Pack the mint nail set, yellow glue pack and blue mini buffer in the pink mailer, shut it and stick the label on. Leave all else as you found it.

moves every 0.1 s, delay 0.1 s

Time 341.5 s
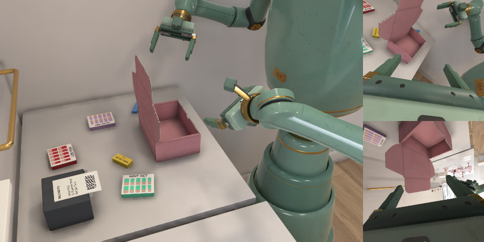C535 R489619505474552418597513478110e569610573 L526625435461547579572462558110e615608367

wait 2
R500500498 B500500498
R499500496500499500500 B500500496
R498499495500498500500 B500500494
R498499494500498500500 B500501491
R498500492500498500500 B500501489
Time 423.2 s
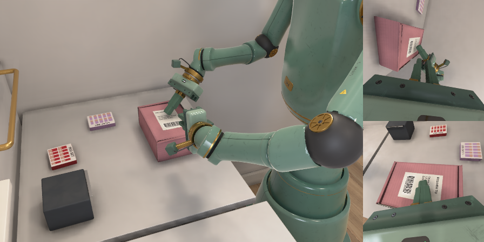C535 R487659477442564450434499575000e578628547 L499644447465528590489404526012e561589354

R502509495
R501506499
hold
R501498500
R500494498
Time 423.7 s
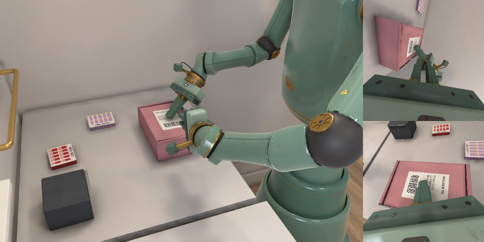C535 R488660475442564450434499575000e579629544 L499644447465528590489404526012e561589354

R503493491
R506497485
R505504488
R502508495
R501507500
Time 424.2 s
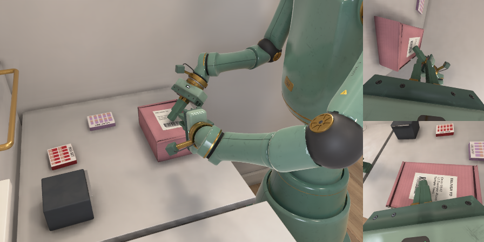C535 R490660470442564450434499575000e579630541 L499644447465528590489404526012e561589354

R501502500
R501498500
R501494498
R503493491
R506498484
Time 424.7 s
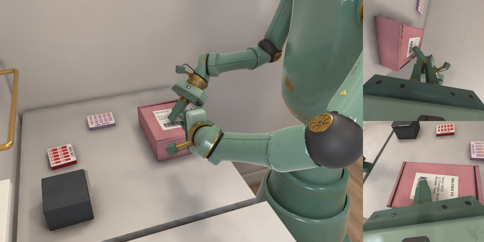C535 R490659469442564450434499575000e580630540 L499644447465528590489404526012e561589354

R506504487
R503508495
R501506499
hold
R501498500
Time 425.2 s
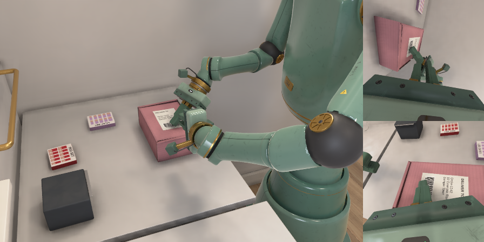C535 R492660465442564450434499575000e581631537 L499644447465528590489404526012e561589354

R500492501
R499483500
R500479500
R501486500
R500495500
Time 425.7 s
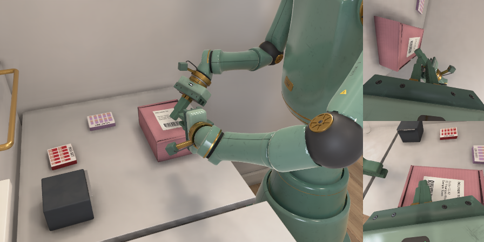C535 R492654465442564450434499575000e580630536 L499644447465528590489404526012e561589354

hold
hold
R498496506500500500540 L502495497500500501540
R494490513500500500540 L503490493500500501540
R489483522500500500540 L505484488500500500540
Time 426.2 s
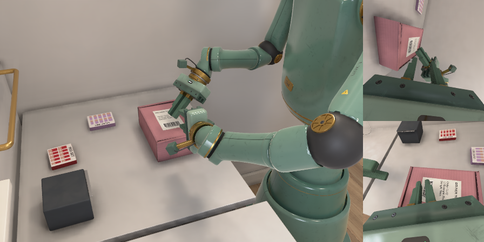C535 R491652467442564450434499575025e580630537 L500642446465528589490404526048e561589354

R484477530500500500540 L507478484500500500528
R482474536e485491522 L508475481
R480472538 L508476481
R481473537 L506481486
R483475534 L504488492
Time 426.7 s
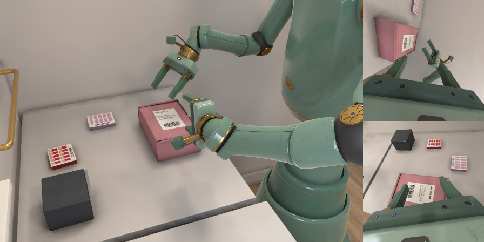C535 R482639484442565450434499575080e573626548 L503631437464528589490404526080e567580345

R487481526 L502494496
R491487516
R496494508
hold
R500499500
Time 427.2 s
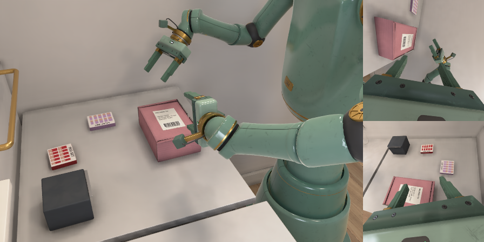C535 R477632494442565450434499575080e567621556 L504629436465528589490404526080e568577343

hold
hold
hold
hold
hold
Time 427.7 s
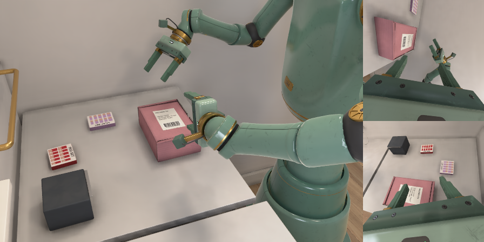C535 R477632494442565450434499575080e567621556 L504629436465528589490404526080e568577343

hold
hold
hold
hold
hold
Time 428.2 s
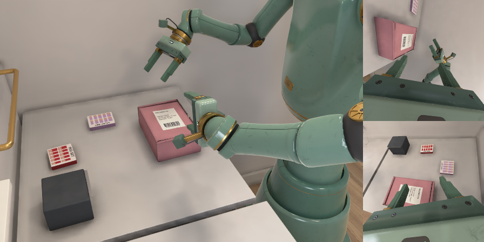C535 R477632494442565450434499575080e567621556 L504629436465528589490404526080e568577343

done
